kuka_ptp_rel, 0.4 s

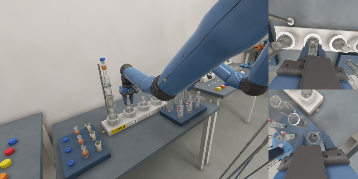R joints 23 9 101 29 -100 -65, 525 -291 152, 32 38 -87, 77 -64 0, 61. L joints -9 37 60 0 -87 -1, 681 122 136, 17 -3 -98, -17 -98 0, 31. Torso joints 655. Camera 41 509 533, 76 -53 -39, -60 -80 -9

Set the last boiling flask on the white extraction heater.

R: PTP_REL {A1 -0.04, A2 -0.15, A3 -0.40, A4 -0.06, A5 0.48, A6 -0.22}
L: PTP_REL {A1 0.02, A2 0.22, A3 -2.42, A4 0.00, A5 2.17, A6 -0.03}
L: GRIP(21.0)
